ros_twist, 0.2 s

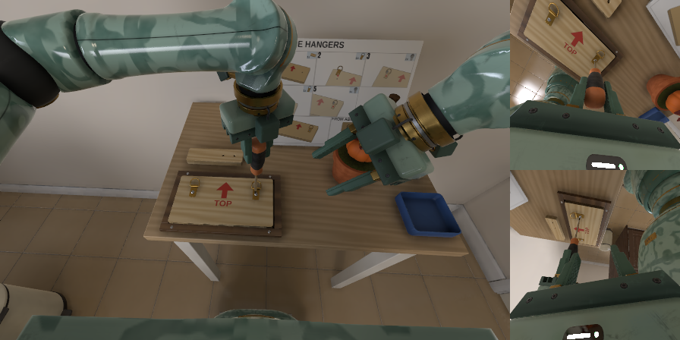R 347 -113 235, 5 59 -80, -93 -27 -25, 56. L 417 5 196, 1 1 -100, 45 -89 0, 29. Base. Head 1 54. Camera 140 2 515, 59 1 -80, 2 -100 0

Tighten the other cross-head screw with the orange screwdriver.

right_twist: {linear: {x: 0.000, y: 0.000, z: 0.000}, angular: {x: 0.00, y: 0.00, z: 0.00}}
right_gripper: {position: 0.056}
left_twist: {linear: {x: 0.008, y: -0.004, z: -0.001}, angular: {x: -0.04, y: 0.00, z: 2.17}}
left_gripper: {position: 0.000}
cmd_vel: {linear: {x: 0.000, y: 0.000}, angular: {z: 0.00}}
head: {pan: 0.00, tilt: 0.00}
